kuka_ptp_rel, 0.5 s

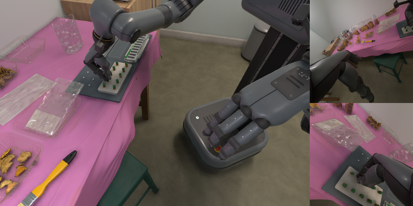R joints 42 18 -32 80 17 -98 72, 643 -127 781, -22 17 -96, 78 -56 -27, 0, tips 15 37 124, 24 48 124, 6 48 122, -13 41 63. L joints 10 19 3 144 19 -115 17, 446 274 937, 0 0 -100, -100 0 0, 96, tips 17 13 122, 29 -106 123, 6 -107 125, -18 -107 121. Torso joints 556. Camera 651 367 1206, -24 -58 -78, -93 37 1

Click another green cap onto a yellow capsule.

R: PTP_REL {A1 0.05, A2 -0.02, A3 0.16, A4 0.23, A5 -0.01, A6 -0.34, A7 -0.07}
R: GRIP(0.3)
L: PTP_REL {A1 0.05, A2 0.02, A3 -0.03, A4 -0.09, A5 0.00, A6 0.02, A7 0.02}
